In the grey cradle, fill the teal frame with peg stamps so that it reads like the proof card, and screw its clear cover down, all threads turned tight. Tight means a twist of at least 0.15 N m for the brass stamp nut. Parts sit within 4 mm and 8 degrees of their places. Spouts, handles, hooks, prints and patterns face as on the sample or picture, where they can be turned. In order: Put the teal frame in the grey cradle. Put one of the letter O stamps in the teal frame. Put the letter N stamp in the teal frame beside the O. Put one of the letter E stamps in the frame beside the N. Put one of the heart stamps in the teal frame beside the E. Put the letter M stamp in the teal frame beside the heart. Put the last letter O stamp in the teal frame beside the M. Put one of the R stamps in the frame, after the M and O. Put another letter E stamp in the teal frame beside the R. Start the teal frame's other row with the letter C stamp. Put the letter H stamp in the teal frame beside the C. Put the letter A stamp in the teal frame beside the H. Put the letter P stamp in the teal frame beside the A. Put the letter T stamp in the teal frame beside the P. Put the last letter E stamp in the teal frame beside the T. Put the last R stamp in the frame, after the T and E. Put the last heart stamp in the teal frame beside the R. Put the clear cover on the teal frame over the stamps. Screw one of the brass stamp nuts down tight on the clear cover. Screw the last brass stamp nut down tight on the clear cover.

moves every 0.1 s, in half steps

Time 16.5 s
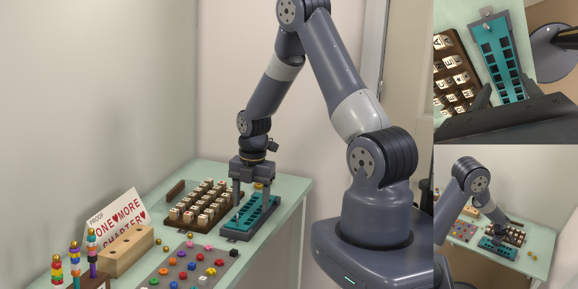C519 R523692677500600500592500460067e546559646

R451474505500500500460
R425484508
R410492511
R406496511
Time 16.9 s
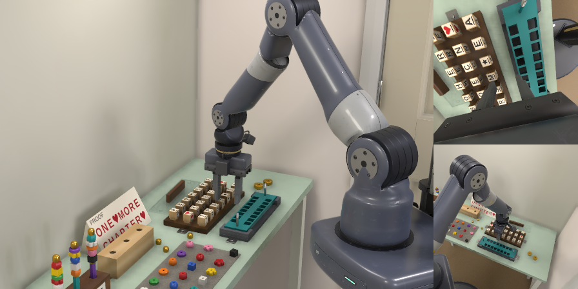C519 R506689679501600500592499460040e540561643

R417498508
R433500505500500502500
R449498505
R467498505
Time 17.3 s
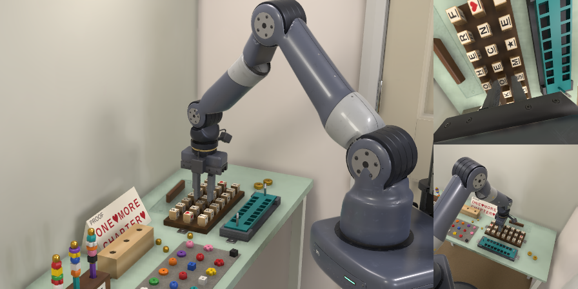C519 R493688681500600500592500460027e533566643

R482500502
hold
R500498498
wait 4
R502498500
hold
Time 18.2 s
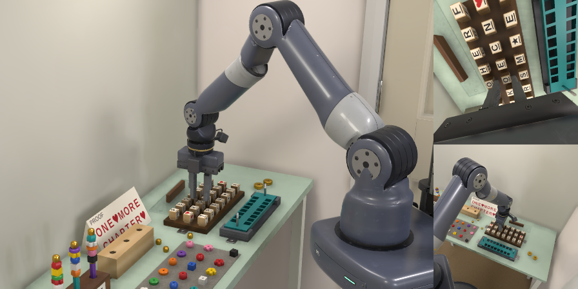C519 R491688681500600500592500460027e532567643

hold
R502498498
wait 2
R500512498
R502526498
R502528500
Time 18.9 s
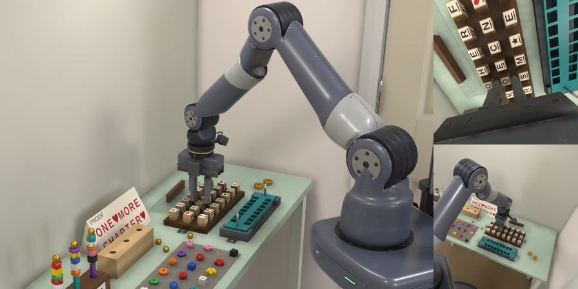C519 R491691681500600500592500460027e531569644

R500520500
R500510498
hold
hold
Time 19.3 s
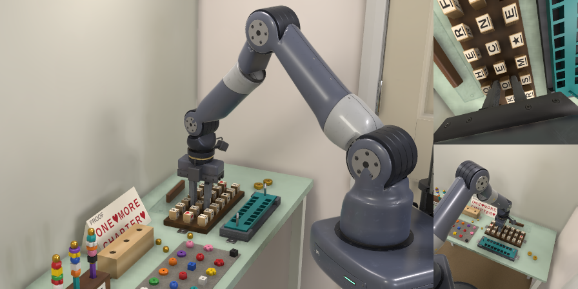C519 R491694681500600500592500460027e530571645

R500500500500500500473
hold
hold
R502498498
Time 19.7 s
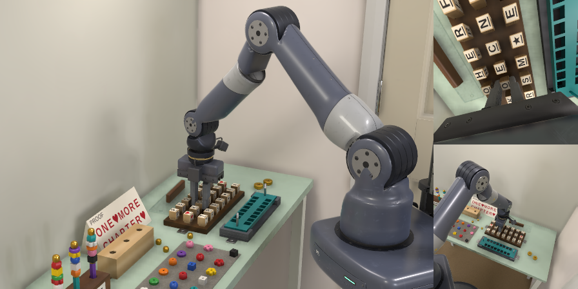C519 R491694681500600500592500460019e530571645

R502496498
R500486500
R500472500
R504456496
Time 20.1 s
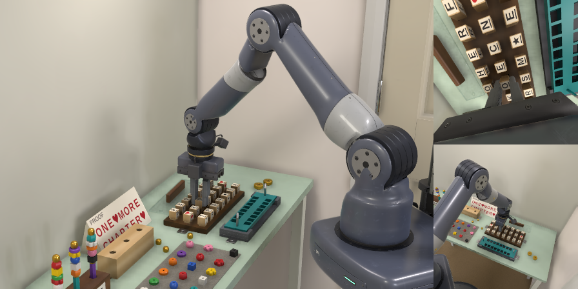C519 R491691681500600500592500460019e531569644

R511444491
R533452471
R555472449
R571486437
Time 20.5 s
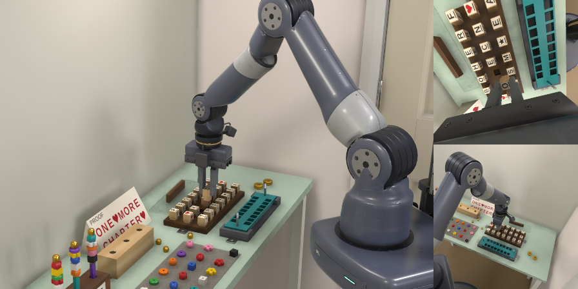C519 R498682675500600500592500460019e538559638

R577494431
R568502441
R553506455
R529506475
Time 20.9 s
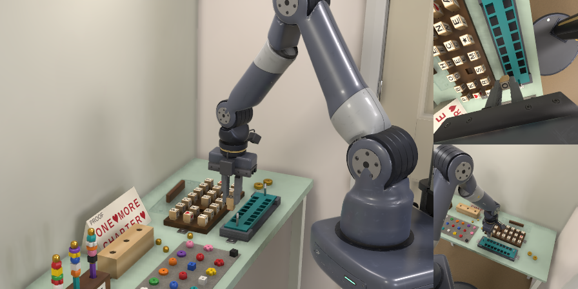C519 R512682662500600500592500460019e544552633

hold
hold
hold
hold
hold
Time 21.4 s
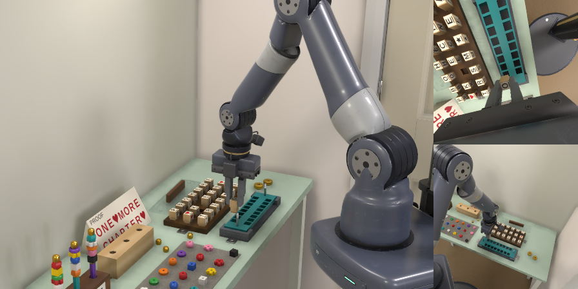C519 R513683661500600500592500460019e544552632

R500516500
R500534498
R500534498
R500526500
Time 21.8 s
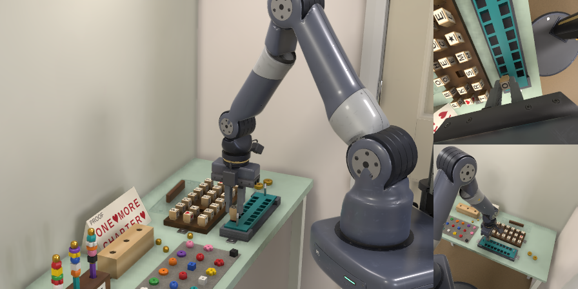C519 R513689661500600500592500460019e541555635

R502522500
R502520500
R500512500
R500504500
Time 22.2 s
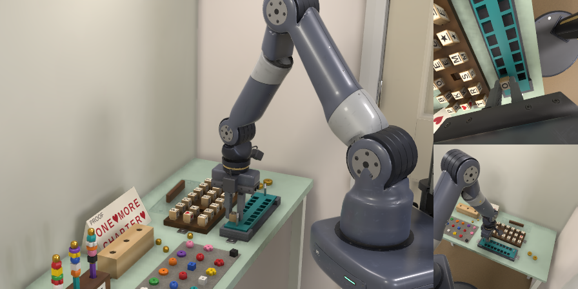C519 R513693661500600500592500461019e539558637

hold
hold
R502498500500500500510
R502498500500500500508
hold
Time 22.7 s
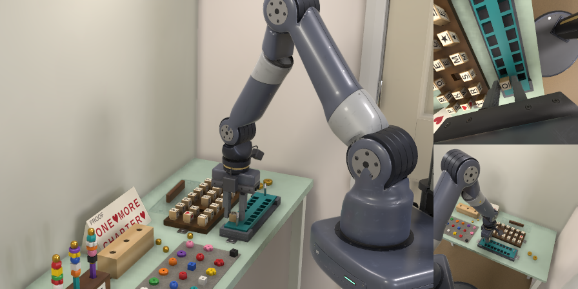C519 R513692661500600500592500461027e539558637

R500500498
R500486498
R500460500
R496454516
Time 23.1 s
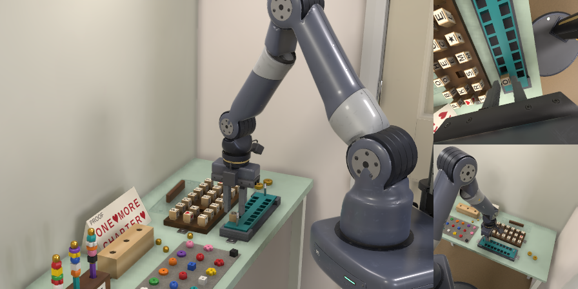C519 R513687662500600500592500461027e541555635

R489470545
R481488570
R478498582
R477500588
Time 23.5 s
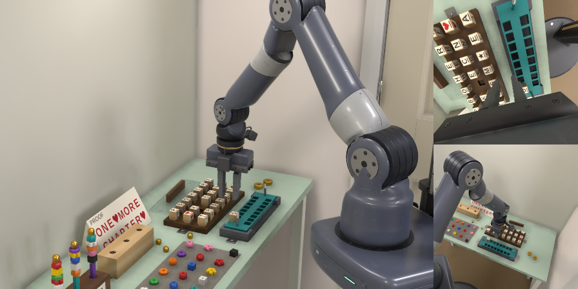C519 R509685678500600499592500460027e542557640

R477502588
R477504586
R477506586
R480508582
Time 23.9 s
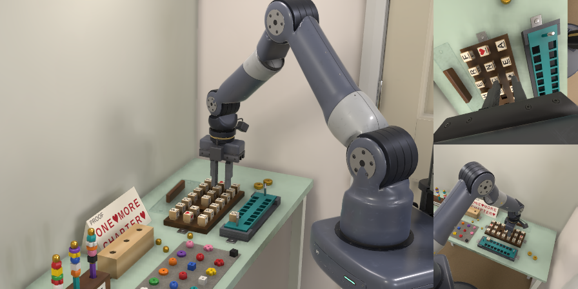C519 R504686697500600499592500460027e541566649

R481512572
R487522547
R496534520
R500534502
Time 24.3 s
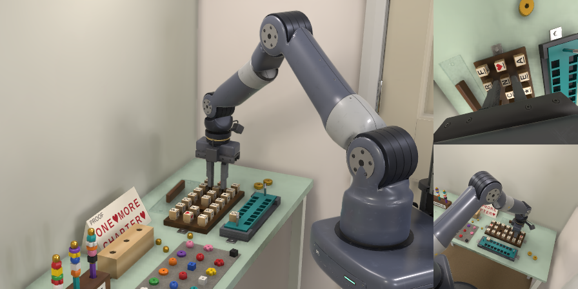C519 R502692706500600499592500460027e539575656

R500522498
R500512498
hold
hold
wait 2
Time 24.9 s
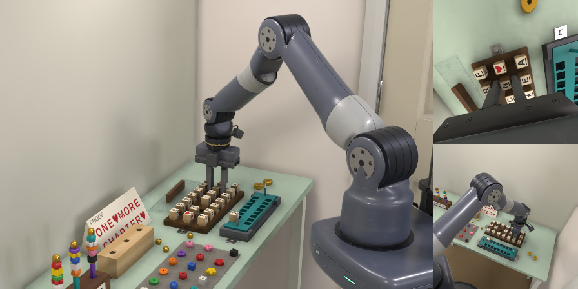C519 R502694706500600500592500460027e538577657

R500498498500500500473
hold
hold
hold
R502496498
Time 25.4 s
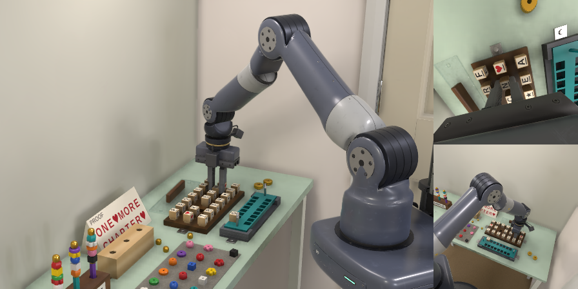C519 R502694706500600500592500460019e538577657

R502484498
R500468498
R503452494
R506446482
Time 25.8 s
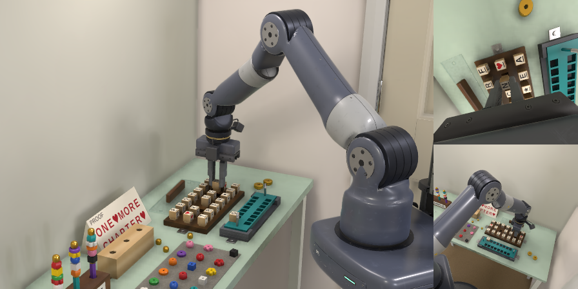C519 R502688705500600500592500460019e539573655

R517458453
R526476424
R532488405
R537494397
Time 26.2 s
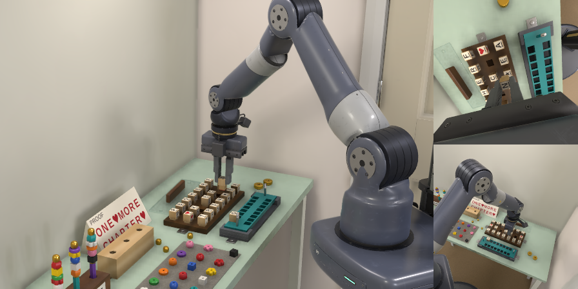C519 R507682691500600500592500460019e543562646

R537498397
R534500399
R529504416
R522506444
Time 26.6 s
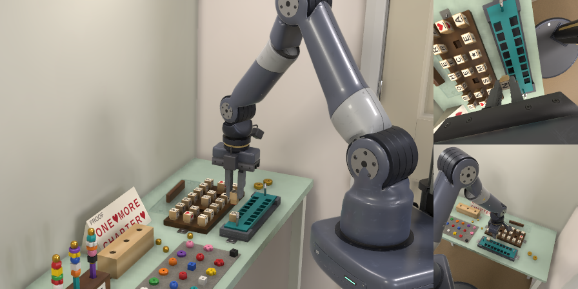C519 R514682670500600500592500461019e545553636

R511504471
R503500490
R500500498
hold
hold
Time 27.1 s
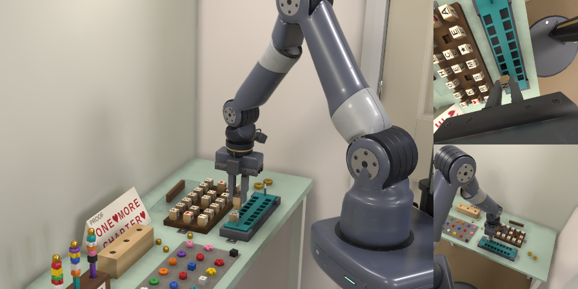C519 R515683666500600500592500460019e545552635

hold
R500518500
R500534500
R500534500
R500526498
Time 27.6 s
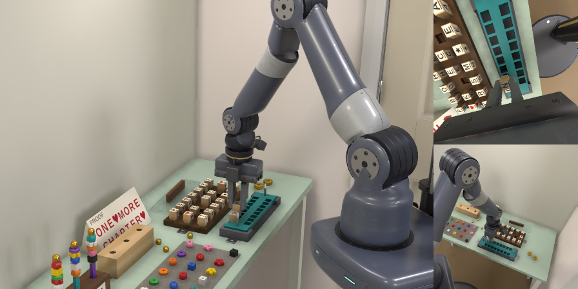C519 R515688666500600499592500461019e543556638

R502522498
R502520498
R500512500
hold
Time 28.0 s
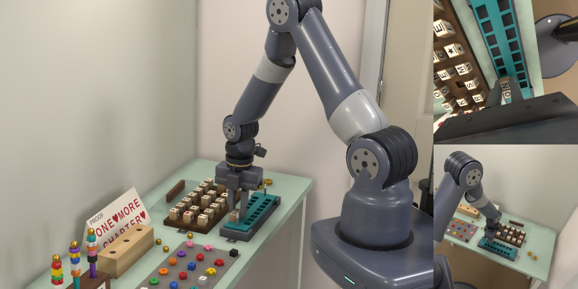C519 R515693666500600500592500460019e541558640

hold
hold
R500500498500500500510
R500500498500500500508
hold
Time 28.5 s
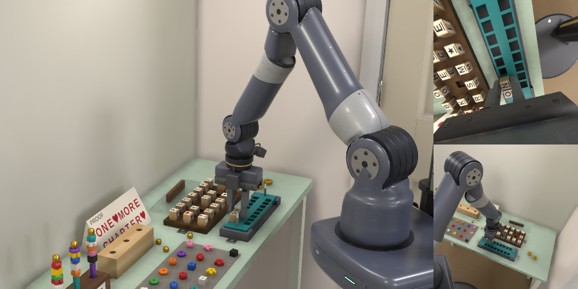C519 R515693666500600500592500461028e541558640

hold
R500486500
R500460500
R491454511
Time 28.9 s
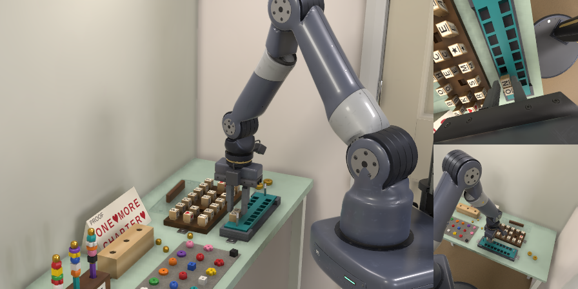C519 R515689666500600500592500461027e542556638

R475470530
R459488546
R450496555
R448504557
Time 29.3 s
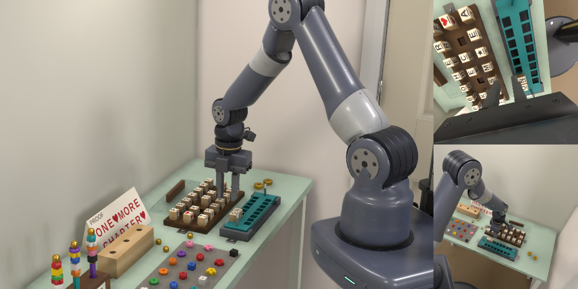C519 R507685675500600499592500461027e541558640

R446508559
R450510553
R459514546
R473522531
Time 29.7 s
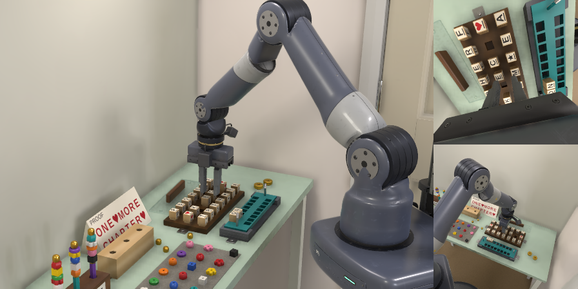C519 R497687687500600499592499460027e536567646

R486532515
R498534502
R502524498
R502512498
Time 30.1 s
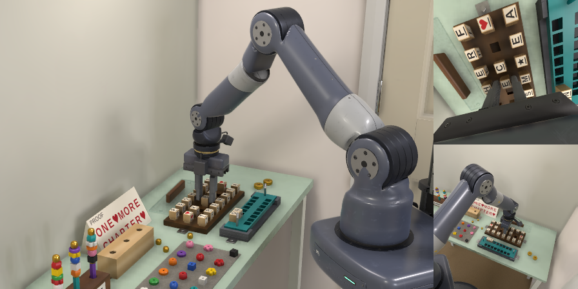C519 R495694689500600499592500460027e533572649

hold
hold
hold
R500500498500500500473
hold
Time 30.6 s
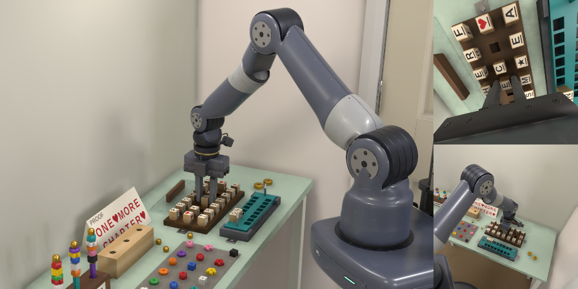C519 R495694689500600500592500460022e533573649

hold
hold
R502490500
R502476500
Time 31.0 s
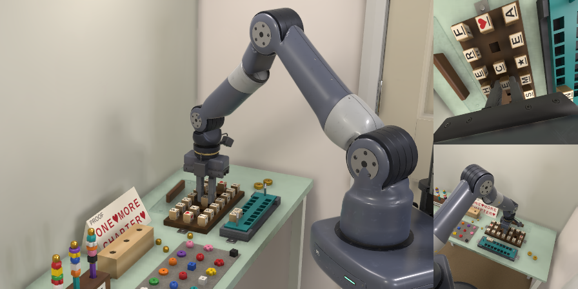C519 R495694689500600500592500460019e533572649

R502460496
R507446493
R524450480
R550466461
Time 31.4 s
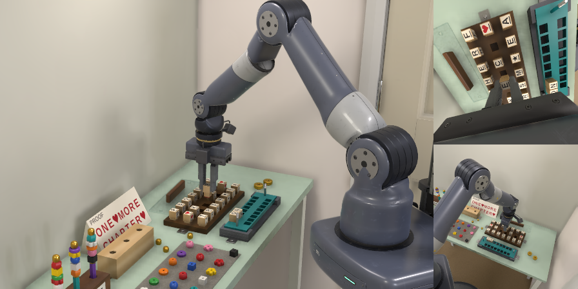C519 R497684687500600500592500460019e537565645

R570482445
R579490438
R572498441
R557506454
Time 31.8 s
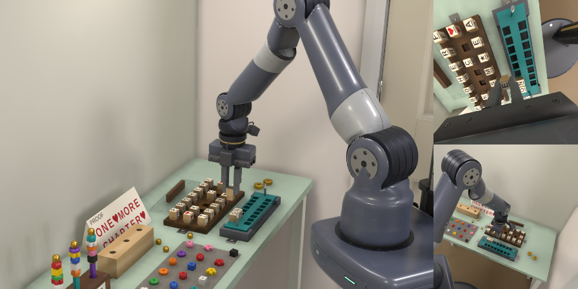C519 R513682675500600500592500460019e545555638

R537508472
R515504489
hold
hold
hold
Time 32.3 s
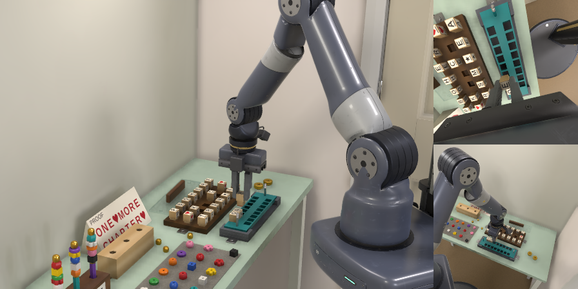C519 R517683671500600499592500461019e547553638

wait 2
R498500498
hold
R500500500
hold
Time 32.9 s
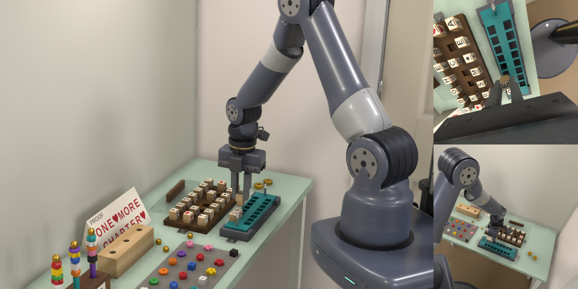C519 R517683671500600499592500461019e547553638

hold
R500516498
R500532498
R500534498
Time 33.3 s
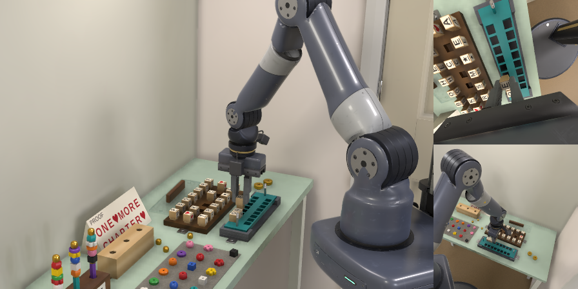C519 R517687671500600499592500461019e545556639

R502526500
R502522500
R500522498
hold
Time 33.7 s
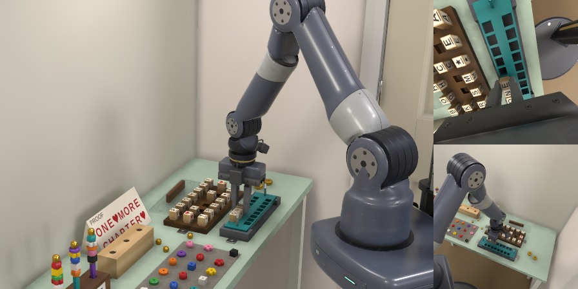C519 R517692671500600499592500461019e542559642

R500502500
hold
hold
R500500498500500500510
R500500498500500500508
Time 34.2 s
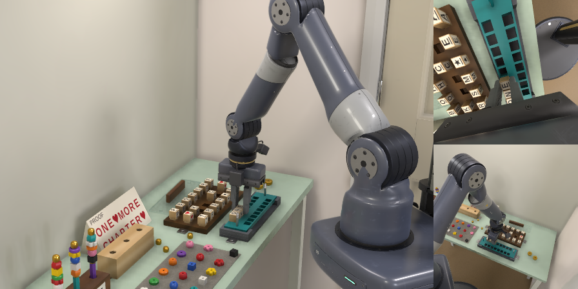C519 R517693671500600499592500461021e542559642

hold
hold
R500486500
R500460500
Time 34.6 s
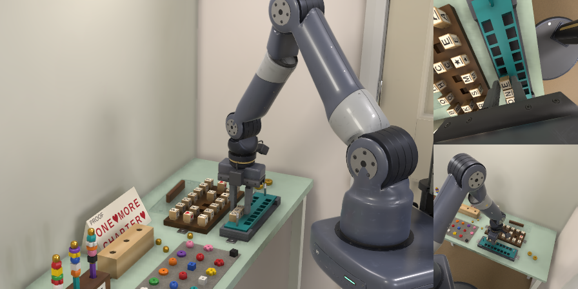C519 R517692671500600499592500461027e543559642

R484454496
R457468490
R433488485
R421498482
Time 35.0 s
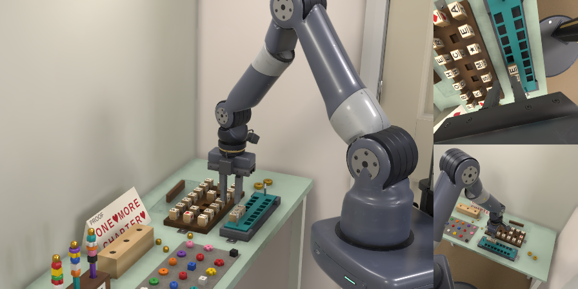C519 R509685669500600499592500461027e541556637

R417504482
R413506481
R419510482
R431514483
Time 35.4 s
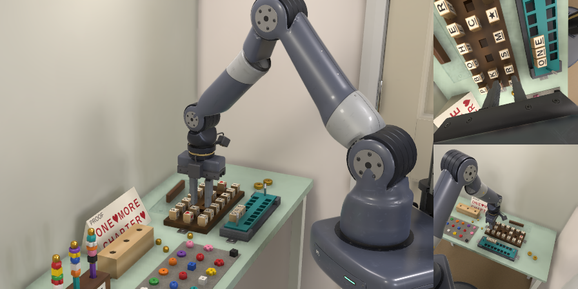C519 R490686666501600500592499461027e531562634

R455522489
R480534496
R496534500
R502524498
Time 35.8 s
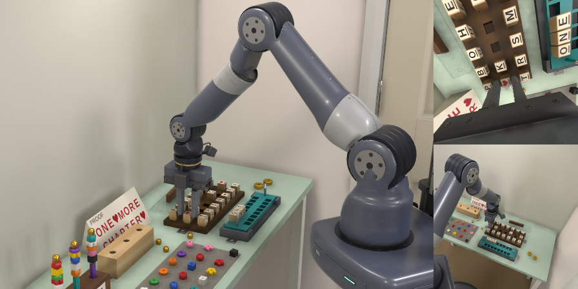C519 R484693665501600499592499460027e526568635

R502512498502500500500
hold
hold
hold
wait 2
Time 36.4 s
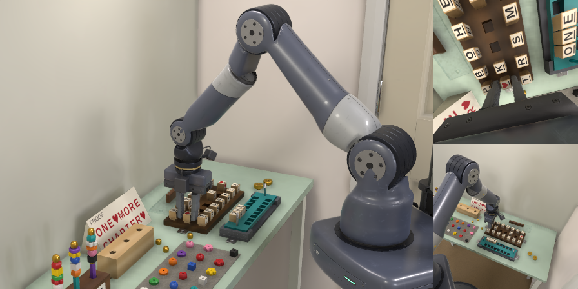C519 R484694664500600500592500460027e525569635

hold
hold
R502500500500500500473
hold
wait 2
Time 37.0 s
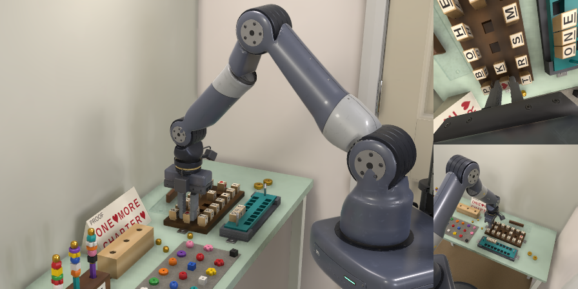C519 R484695665501600500592500460019e525569636

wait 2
R502490498
R502474498
R504460500
R508448503
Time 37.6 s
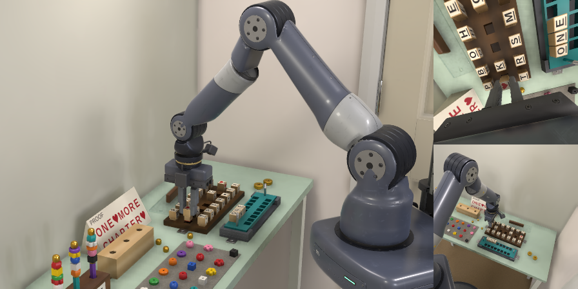C519 R484690665500600500592500461019e527565634

R527452509
R555468518
R578482526
R590490529
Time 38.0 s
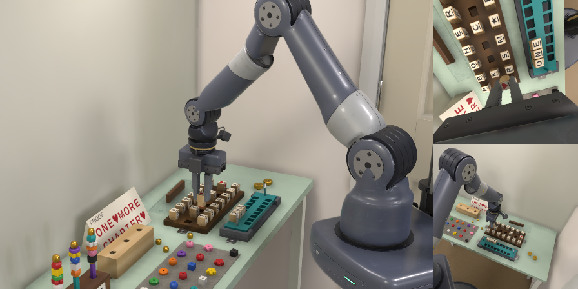C519 R495682668500600500592500460019e536558634

R592496529
R592498529
R582502526
R562506518
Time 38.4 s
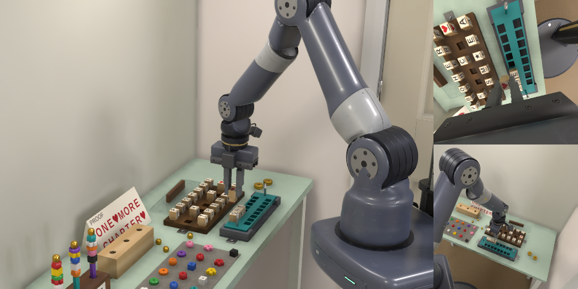C519 R514682674500600500592500460019e546554638

R539506510
R516502504
R504500500
hold
